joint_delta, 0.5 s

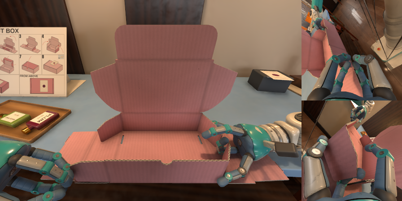R joints 20 43 -44 87 130 -55 -16, 377 -128 867, -3 97 -24, 99 6 11, 126, tips 0 -76 120, 48 0 123, 0 88 115, 17 0 77. L joints -9 24 -7 122 75 -86 24, 278 162 882, 3 -82 -57, -100 -3 -2, 11, tips 0 12 123, 12 0 123, 0 -12 123, -12 0 123. Torso joints 511. Base. Head 2 31. Camera 164 3 1128, 85 2 -52, 3 -100 0

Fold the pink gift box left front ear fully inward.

R491492505487503495478500t500511504i500500500m500494504r496500506 L629450448375455521518501t500500500i500500500m500499500r500500500 T499 E501499
